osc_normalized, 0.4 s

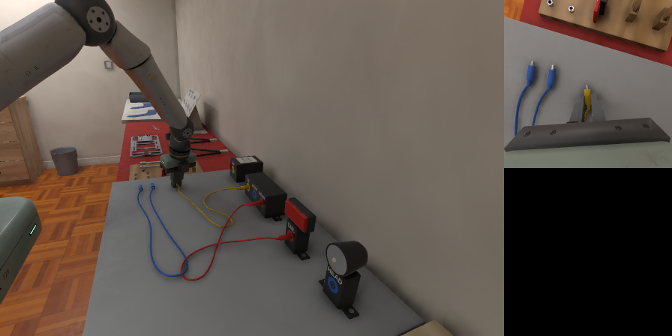R 478 366 15, -11 26 -96, 93 37 0, 11. Base. Camera 393 -506 424, 37 85 -37, 92 -38 4

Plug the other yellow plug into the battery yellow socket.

[0.024, 0.006, 0.197, 0.000, 0.002, -0.083, 1.00, 0.000, 0.000, 0.000]
